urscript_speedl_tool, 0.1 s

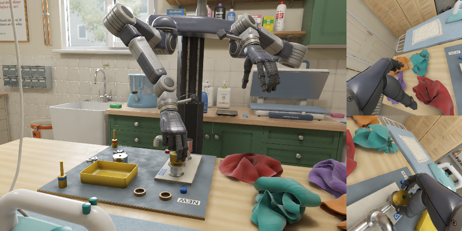R 20 262 731, 1 100 -1, 28 -1 -96, 48, tips 15 15 125, 24 78 125, 6 79 126, -10 40 66, -22 39 60. L 267 42 783, 0 100 0, -28 0 96, 96, tips 15 12 123, 21 -106 124, 4 -106 125, -13 -107 122, -28 -104 102. Base. Camera 352, 0 18 98, 100 -3 0

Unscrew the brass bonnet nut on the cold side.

speedl(in_tool([0.006, -0.005, 0.001, -0.05, 0.00, 2.01]), a=5) # right
rq_move(166) # right
set_thumb([0.000, 0.000, 0.000]) # right
set_index([0.000, -0.030, 0.000]) # right
set_middle([0.000, -0.030, 0.000]) # right
set_ring([0.000, 0.000, 0.000]) # right
set_little([0.000, 0.000, 0.000]) # right
speedl(in_tool([0.000, 0.000, 0.000, 0.00, 0.00, 0.00]), a=5) # left
rq_move(0) # left
set_thumb([0.000, 0.000, 0.000]) # left
set_index([0.000, 0.000, 0.000]) # left
set_middle([0.000, 0.000, 0.000]) # left
set_ring([0.000, 0.000, 0.000]) # left
set_little([0.000, 0.000, 0.000]) # left
set_base([0.000, 0.000, 0.00])
